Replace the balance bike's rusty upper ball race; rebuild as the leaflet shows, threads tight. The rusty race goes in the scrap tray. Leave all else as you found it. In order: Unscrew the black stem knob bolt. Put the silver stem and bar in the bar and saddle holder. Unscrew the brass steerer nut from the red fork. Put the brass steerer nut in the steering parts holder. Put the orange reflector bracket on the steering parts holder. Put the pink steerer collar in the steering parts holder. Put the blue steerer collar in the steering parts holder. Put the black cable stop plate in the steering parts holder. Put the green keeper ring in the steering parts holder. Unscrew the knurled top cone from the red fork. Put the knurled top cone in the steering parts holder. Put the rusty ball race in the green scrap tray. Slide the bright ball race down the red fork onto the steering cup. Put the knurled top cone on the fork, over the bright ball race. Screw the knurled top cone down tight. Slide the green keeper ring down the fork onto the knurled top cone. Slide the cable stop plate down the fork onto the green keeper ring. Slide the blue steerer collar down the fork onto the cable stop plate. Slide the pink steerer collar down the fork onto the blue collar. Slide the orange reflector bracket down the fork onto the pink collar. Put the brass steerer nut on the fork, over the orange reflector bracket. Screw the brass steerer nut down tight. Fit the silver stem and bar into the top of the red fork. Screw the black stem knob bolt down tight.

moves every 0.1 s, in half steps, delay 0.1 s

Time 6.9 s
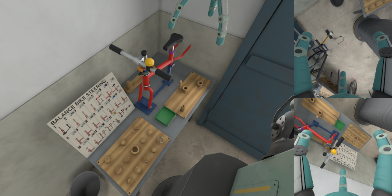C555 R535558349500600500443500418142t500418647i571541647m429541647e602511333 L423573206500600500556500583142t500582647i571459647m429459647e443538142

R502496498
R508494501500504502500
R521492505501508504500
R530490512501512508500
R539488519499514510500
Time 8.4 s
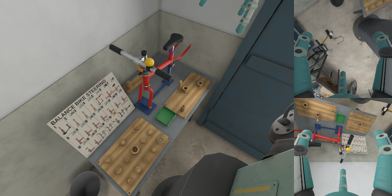C555 R559557362472596496421474445142t500418647i571541647m429541647e629530333 L423574206500600500556500583142t500582647i571459647m429459647e443538142

R533532522483520522500
R521534519481518523500
R508534517481514521500e510586527
R496532513482512519500e496584533
R483530508482508519500e485580536
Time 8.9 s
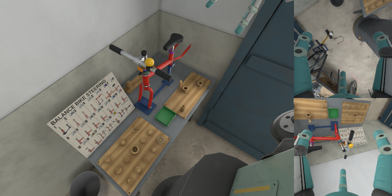C555 R563564367455588488420454462142t500418647i571541647m429541647e636549337 L423574206500600500556500583142t500582647i571459647m429459647e443538142

R471526506484504516500e475572538
R462520503484502514500e467566539
R456514500487498512500e457558542
R449506495489498510500e449550541
R444500491491496509500e445540540
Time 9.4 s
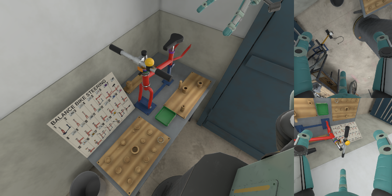C555 R555569368444581479425441470142t500418647i571541647m429541647e632565345 L423574206500600500556500583142t500582647i571459647m429459647e443538142

R444494489493496507500e441532538
R446488487495494507500e442520534 Le500498502
R448484487497494504500e443510528
R451480484498494502500e445502526
R455478484e449498523
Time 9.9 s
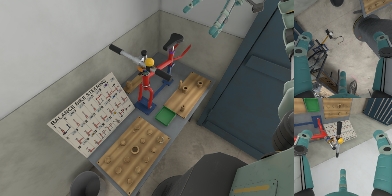C555 R543568366442577473429436470142t500418647i571541647m429541647e621571352 L423574206500600500556500583142t500582647i571459647m429459647e443538142

R462478485500496502500e458496518
R468480486
R474484487502496502500
R481486491
R489490491
